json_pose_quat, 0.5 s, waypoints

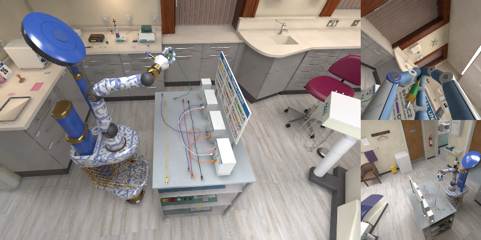R 517 203 1449, 54 82 19, 66 -56 51, 3, tips 0 -9 147, 9 5 148, -8 4 147. Base. Camera 496 -793 1968, 6 65 -75, 100 -7 2
{"arm": {"position": [0.517, 0.203, 1.449], "rotation": [0.169, -0.459, -0.438, -0.754], "gripper": 0.003, "thumb": [0.000, -0.009, 0.147], "index": [0.009, 0.005, 0.148], "middle": [-0.008, 0.004, 0.147]}, "base": [0.000, 0.000, 0.000]}

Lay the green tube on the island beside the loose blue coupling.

{"arm": {"position": [0.512, 0.033, 1.343], "rotation": [0.171, -0.513, -0.515, -0.665], "gripper": 0.000, "thumb": [0.000, -0.008, 0.146], "index": [0.007, 0.004, 0.146]}}
